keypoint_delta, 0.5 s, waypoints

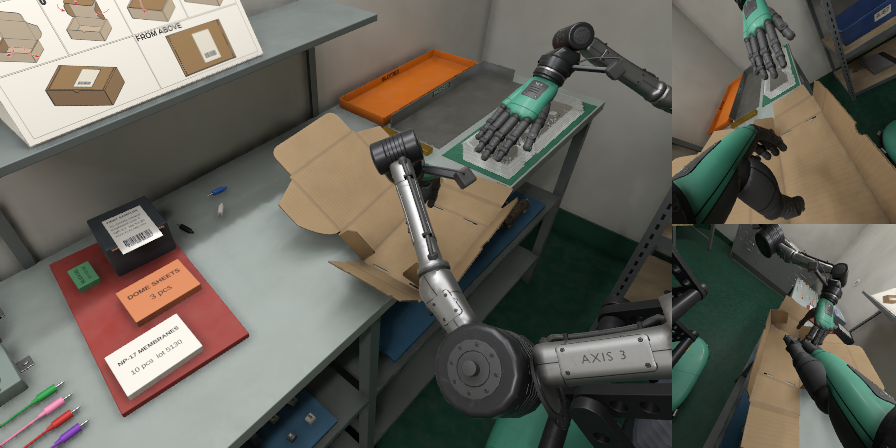R 354 529 793, -4 100 -5, -77 -6 -63, 29, tips 55 104 74, 27 144 97, 4 153 102, -18 145 98, -40 120 88. L 140 574 659, 0 100 0, -48 0 -87, 68, tips 15 -5 124, 21 -88 125, 4 -88 125, -12 -89 121, -27 -88 110. Base. Camera 1470, -2 67 74, 100 3 0

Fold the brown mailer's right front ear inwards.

R501564551533495490503504532t501500500i500500500m500500500r500499501l500502496 L501500500502501504498501496t500500499i500501500m500500500l499497499 B500500500
